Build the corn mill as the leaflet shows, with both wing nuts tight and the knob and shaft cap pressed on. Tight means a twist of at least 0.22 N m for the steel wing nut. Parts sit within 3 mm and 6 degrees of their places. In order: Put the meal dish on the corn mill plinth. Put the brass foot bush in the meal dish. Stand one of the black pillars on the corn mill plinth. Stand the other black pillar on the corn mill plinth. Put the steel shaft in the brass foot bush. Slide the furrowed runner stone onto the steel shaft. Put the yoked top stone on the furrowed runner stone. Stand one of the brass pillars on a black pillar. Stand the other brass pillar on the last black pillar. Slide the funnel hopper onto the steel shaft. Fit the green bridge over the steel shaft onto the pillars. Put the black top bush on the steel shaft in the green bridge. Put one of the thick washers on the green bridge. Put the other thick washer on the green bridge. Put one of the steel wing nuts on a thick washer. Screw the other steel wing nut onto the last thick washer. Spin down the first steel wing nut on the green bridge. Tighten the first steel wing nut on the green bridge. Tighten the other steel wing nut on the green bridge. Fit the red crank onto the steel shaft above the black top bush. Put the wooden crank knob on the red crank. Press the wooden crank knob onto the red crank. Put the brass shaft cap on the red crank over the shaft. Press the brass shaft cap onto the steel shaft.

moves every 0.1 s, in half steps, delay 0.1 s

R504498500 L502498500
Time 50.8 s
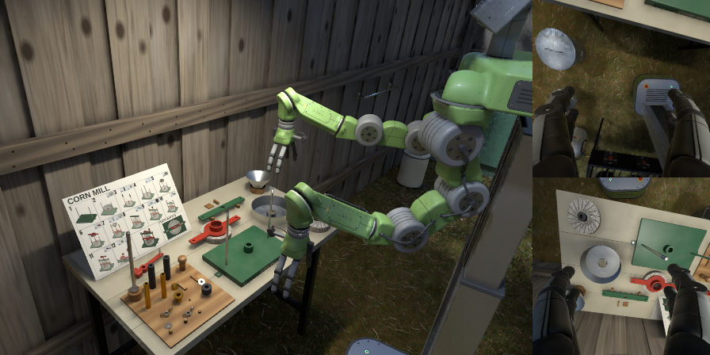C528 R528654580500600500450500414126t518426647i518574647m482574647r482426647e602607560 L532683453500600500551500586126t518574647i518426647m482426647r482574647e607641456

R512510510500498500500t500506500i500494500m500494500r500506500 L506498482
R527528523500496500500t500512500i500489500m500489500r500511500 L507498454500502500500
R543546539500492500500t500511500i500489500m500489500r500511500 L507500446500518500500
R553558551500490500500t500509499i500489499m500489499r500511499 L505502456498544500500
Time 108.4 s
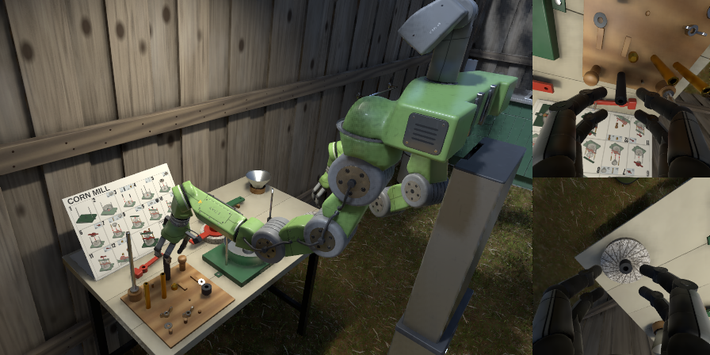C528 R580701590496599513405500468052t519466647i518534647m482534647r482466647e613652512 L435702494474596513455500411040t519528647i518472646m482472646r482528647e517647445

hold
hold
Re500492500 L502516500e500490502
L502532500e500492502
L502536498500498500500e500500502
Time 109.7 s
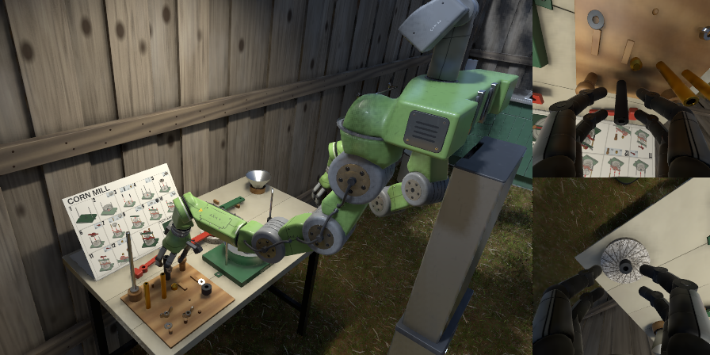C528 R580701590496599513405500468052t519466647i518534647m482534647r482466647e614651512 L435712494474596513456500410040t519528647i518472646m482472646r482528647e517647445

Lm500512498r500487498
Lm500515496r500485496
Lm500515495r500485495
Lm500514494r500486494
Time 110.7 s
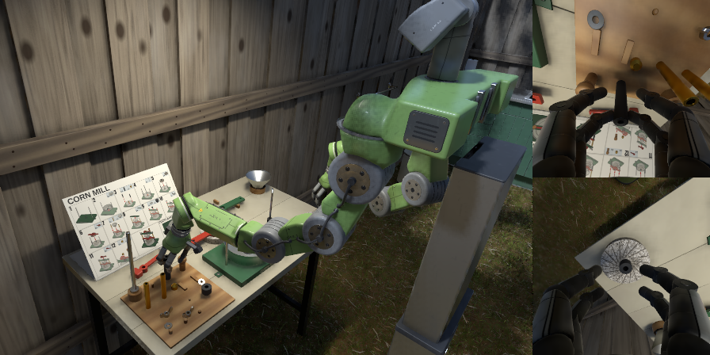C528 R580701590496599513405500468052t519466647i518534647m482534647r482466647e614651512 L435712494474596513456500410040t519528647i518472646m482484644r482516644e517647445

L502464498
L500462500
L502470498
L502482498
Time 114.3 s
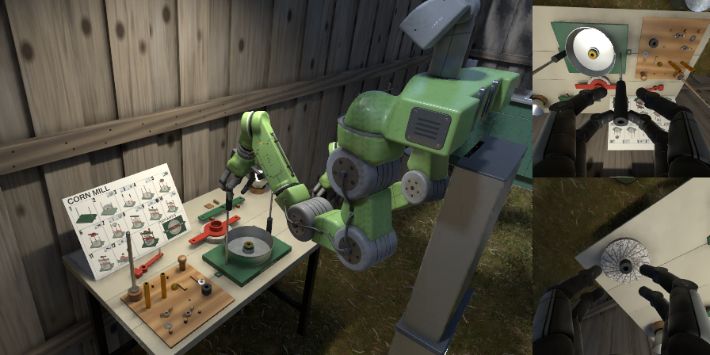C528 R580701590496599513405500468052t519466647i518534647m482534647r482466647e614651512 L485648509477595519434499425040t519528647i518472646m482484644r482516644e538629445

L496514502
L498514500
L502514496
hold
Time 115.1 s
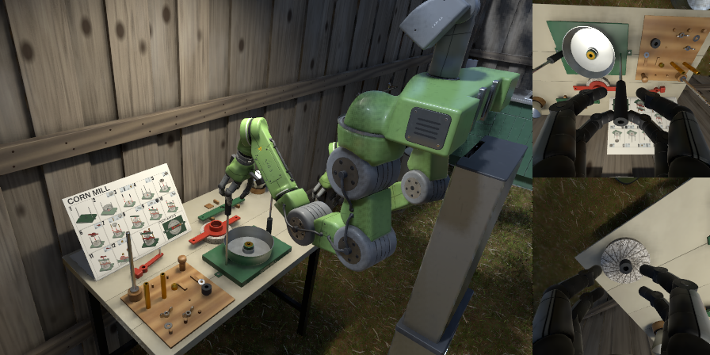C528 R580701590496599513405500468052t519466647i518534647m482534647r482466647e614651512 L484653510477595519434499425040t519528647i518472646m482484644r482516644e538632444

L502546498
L502560498
L500562498
L500564496
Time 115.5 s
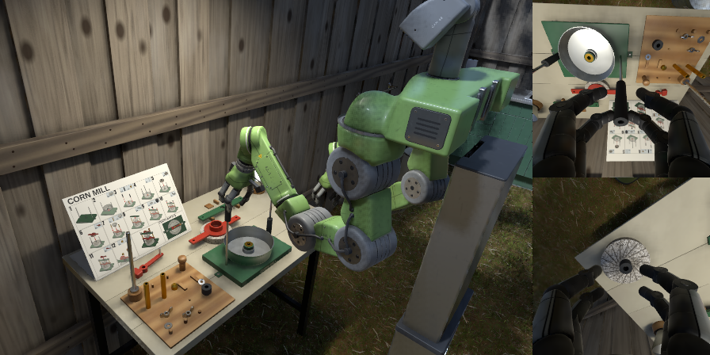C528 R580701590496599513405500468052t519466647i518534647m482534647r482466647e613651512 L484661510477596519434499425040t519528647i518472646m482484644r482516644e539637443

L500562496
L502562498
L502562498
L502562496
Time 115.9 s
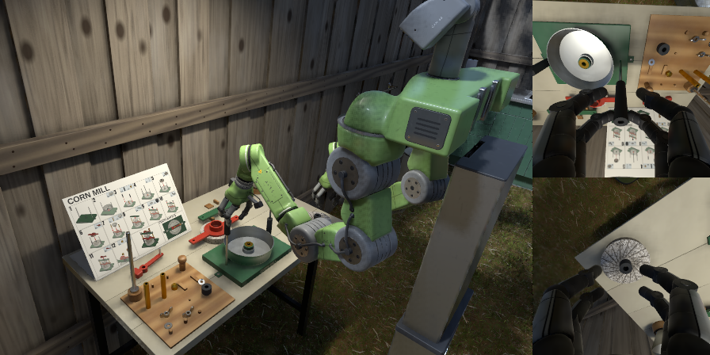C528 R580701590496599513405500468052t519466647i518534647m482534647r482466647e614651512 L484675510477596518434499425040t519528647i518472646m482484644r482516644e541643440

L502562496
L502562498e506526492
L502562498e504524494
Re500496500 L502564498e504520492
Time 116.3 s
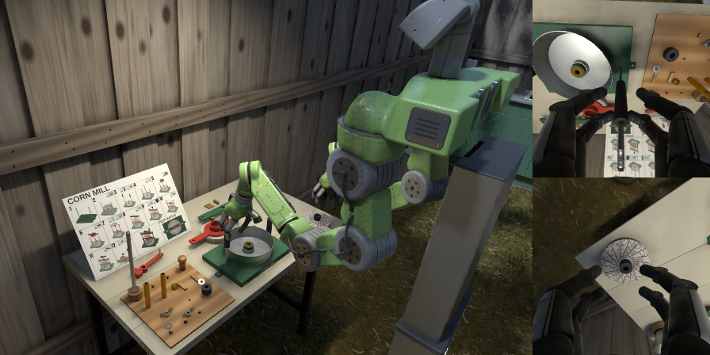C528 R580701590496599513405500468052t519466647i518534647m482534647r482466647e613651512 L484689510477596518434499425040t519528647i518472646m482484644r482516644e543648438

L502560498e504516494
Re500496502 L502556498e504516494
L502550498
L502536498
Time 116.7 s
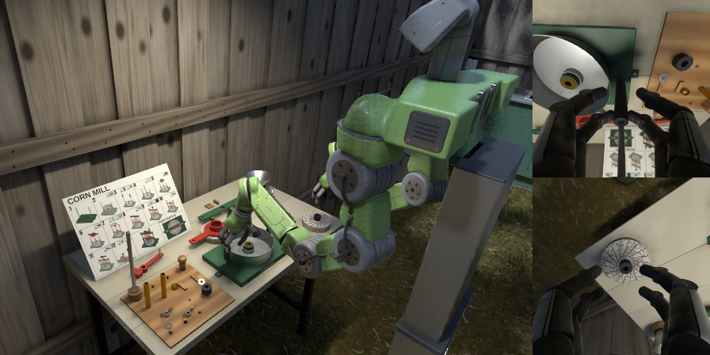C528 R580701590496599513405500468052t519466647i518534647m482534647r482466647e613651512 L484703510477596518434499425040t519528647i518472646m482484644r482516644e544652437

L502524496
L502512498
hold
hold
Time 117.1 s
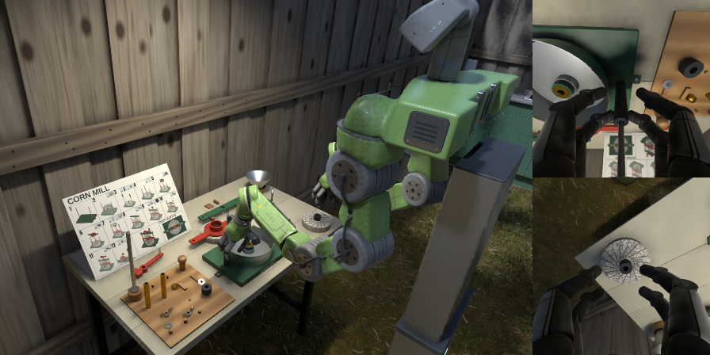C528 R580701590496599513405500468052t519466647i518534647m482534647r482466647e614651512 L484709510477595519434499425040t519528647i518472646m482484644r482516644e544653436

Lm500493500r500507500
Lm500493498r500507498
hold
Lm500491500r500509500
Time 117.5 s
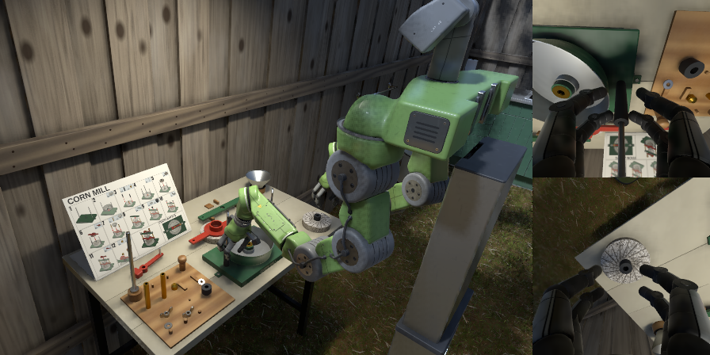C528 R580701590496599513405500468052t519466647i518534647m482534647r482466647e613651512 L484709510477595519434499425040t519528647i518472646m482480642r482520643e544653436

Lm500490503r500510502
Lm500494503r500507503
Lm500497503r500503503
Lm500499502
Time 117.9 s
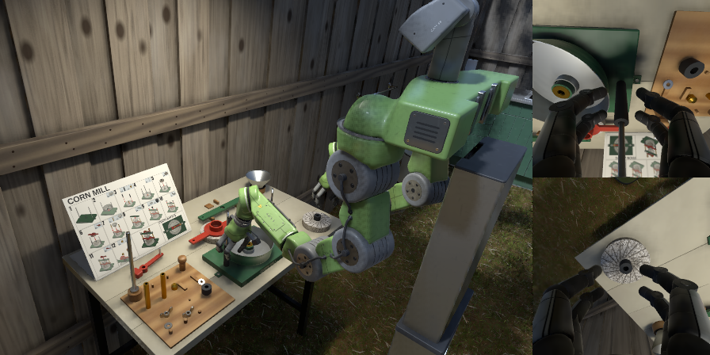C528 R580701590496599513405500468052t519466647i518534647m482534647r482466647e613651512 L484709510477595519434499425040t519528647i518472646m482471645r482530646e544653436

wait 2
L508488490m500502500r500498500
L520478480
L535474467
L541476457
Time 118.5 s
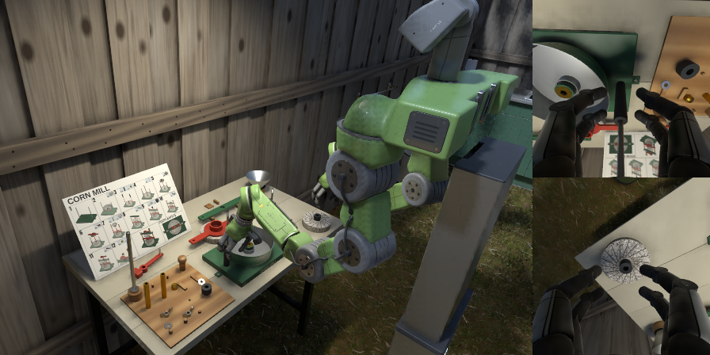C528 R580701590496599513405500468052t519466647i518534647m482534647r482466647e613651512 L486707508477595519434499425040t519528647i518472646m482471646r482529646e546653434

L517476446500498500500
L479474442500494500500
L441474447502492500500
L417476452502490500500
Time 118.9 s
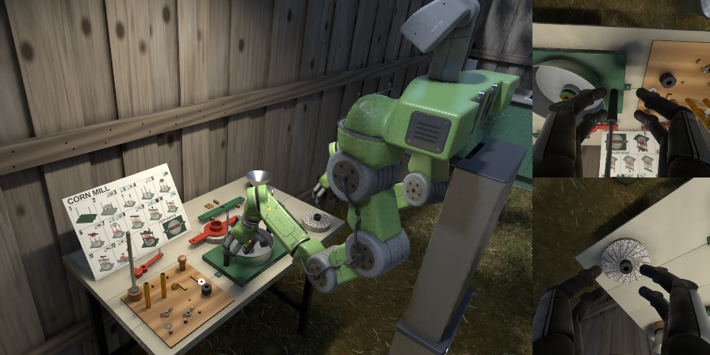C528 R580701590496599513405500468052t519466647i518534647m482534647r482466647e613651512 L489701498476595519436499423040t519528647i518472646m482472646r482528646e551653426

L409478454500490500500
L409480454500490502500
L409484454500490502500
L409488454502490502500
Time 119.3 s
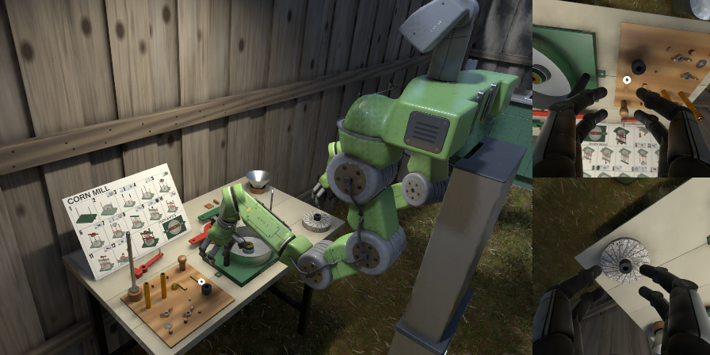C528 R580701590496599513405500468052t519466647i518534647m482534647r482466647e613651512 L470696488475595518441500419040t519528647i518472646m482472646r482528646e545651429

L409494452502490502500
L409500452500490504500
L407506454500490504500
L407510456500490504500
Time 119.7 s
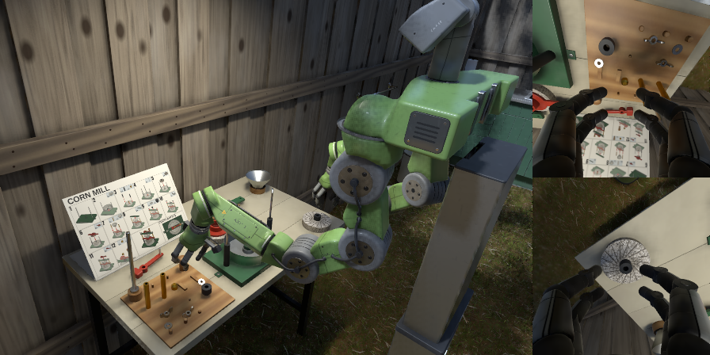C528 R580701590496599513405500468052t519466647i518534647m482534647r482466647e613651512 L450695478473595518447501415040t519528647i518472646m482472646r482528646e534650432

L409514456500490504500
L415512458500490504500
L435508465500492502500
L457506477500494502500
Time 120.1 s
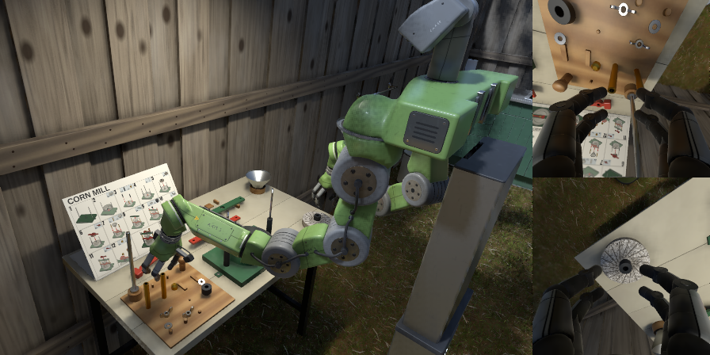C528 R580701590496599513405500468052t519466647i518534647m482534647r482466647e614651512 L430698469471594516453500412040t519528647i518472646m482472646r482528646e521647433

L482502488
L496498496
hold
hold
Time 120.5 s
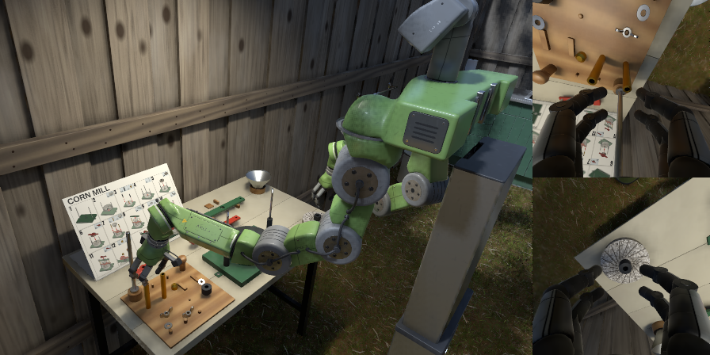C528 R580701590496599513405500468052t519466647i518534647m482534647r482466647e614651512 L424699465470594515455500411040t519528647i518472646m482472646r482528646e517645432

hold
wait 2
L502498500
L502498502
hold
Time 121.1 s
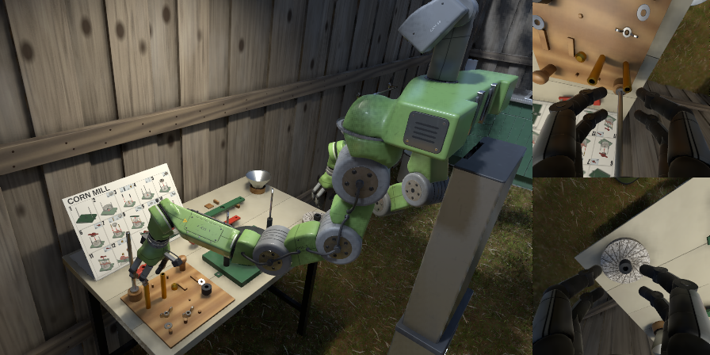C528 R580701590496599513405500468052t519466647i518534647m482534647r482466647e614651512 L424699465470594515455500411040t519528647i518472646m482472646r482528646e517645433

hold
hold
L486502508t500495500i500504500m500504500r500495500
L470506517
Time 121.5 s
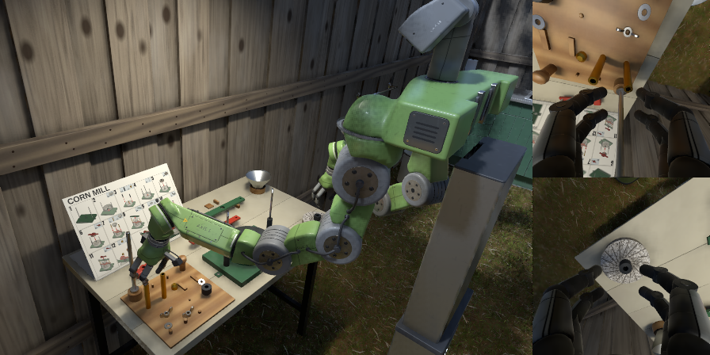C528 R580701590496599513405500468052t519466647i518534647m482534647r482466647e614651512 L424699466470594515455500411040t519528647i518472646m482472646r482528646e517645433

L464504519i500504500m500504500
L466504515502498502500t500496499i500505499m500505499r500495499
L474504513t500491497i500513496m500513496r500487496
L482502508t499500500i500500501m500501500r500500501
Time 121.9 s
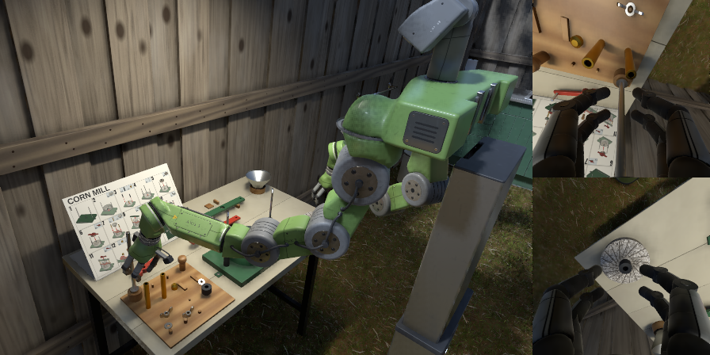C528 R580701590496599513405500468052t519466647i518534647m482534647r482466647e614651512 L416701470469594516456501410028t519522646i518478646m482477646r482522646e510642435

Lt500503501r500503501
L500498500
Lm500497501
Li500499500
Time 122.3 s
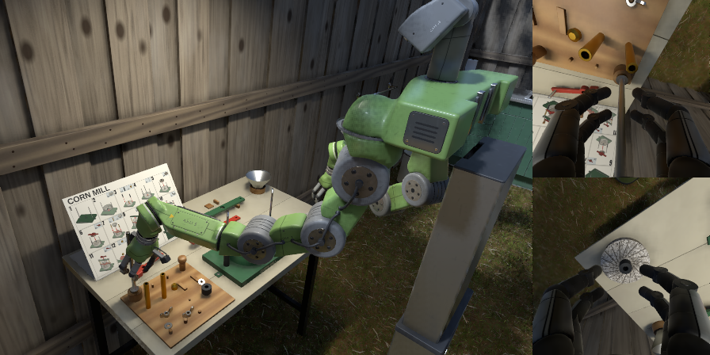C528 R580701590496599513405500468052t519466647i518534647m482534647r482466647e614651512 L414701471469594516456501410029t519523647i518477647m482478646r482522646e507641436

Lm500508501r500492501
Lm500515495r500485495
Lm500515495r500485495
L502498498m500515494r500485494
Lm500514493r500486493
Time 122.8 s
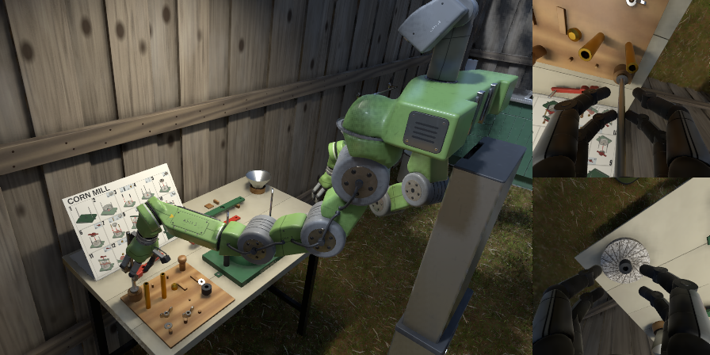C528 R580701590496599513405500468052t519466647i518534647m482534647r482466647e614651512 L414701471469594516456501410030t519523647i518477647m482488644r482512644e507641436

hold
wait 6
L502496498
hold
hold
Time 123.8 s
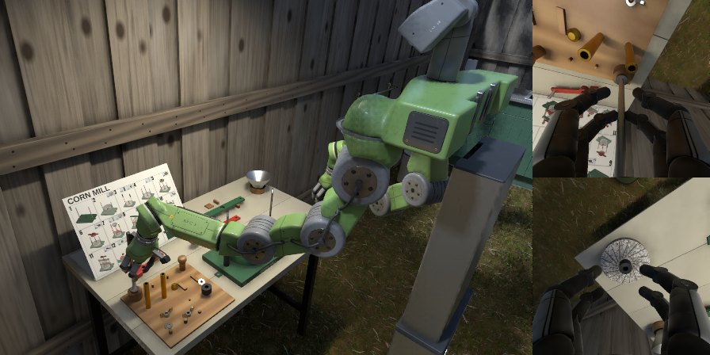C528 R580701590496599513405500468052t519466647i518534647m482534647r482466647e614651512 L414702471469594516456501410030t519523647i518477647m482489643r482512644e507641436

hold
L502480500
L502464500
L502456498
L504456498
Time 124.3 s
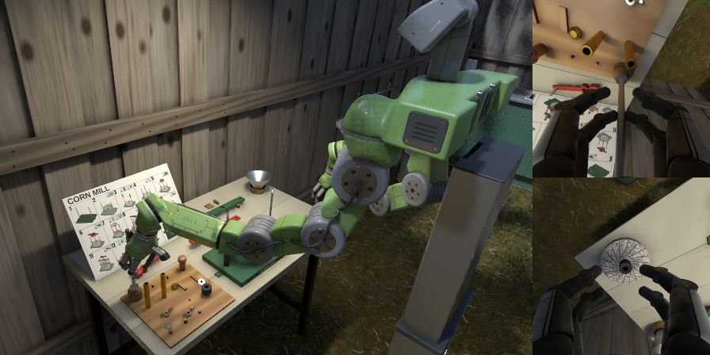C528 R580701590496599513405500468052t519466647i518534647m482534647r482466647e614651512 L414698471469594516456501410030t519523647i518477647m482489643r482512644e507640436

L502460498
L502470500
L502484500
L502492500
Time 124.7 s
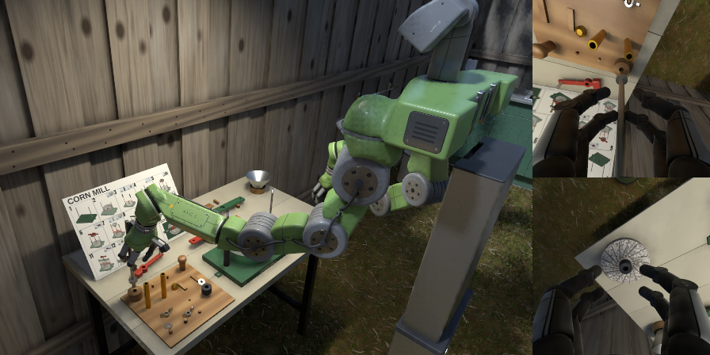C528 R580701590496599513405500468052t519466647i518534647m482534647r482466647e614651512 L414691471469594516456501410030t519523647i518477647m482489643r482512644e507638436

hold
hold
L520490520
L539484541
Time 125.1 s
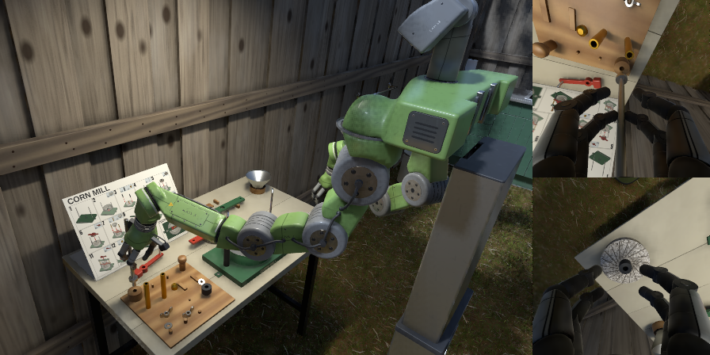C528 R580701590496599513405500468052t519466647i518534647m482534647r482466647e614651512 L414690471469594516456501410030t519523647i518477647m482489643r482512644e507638436

L555478561
L566474571
L570474574
Re498498502 L568474576e529506527
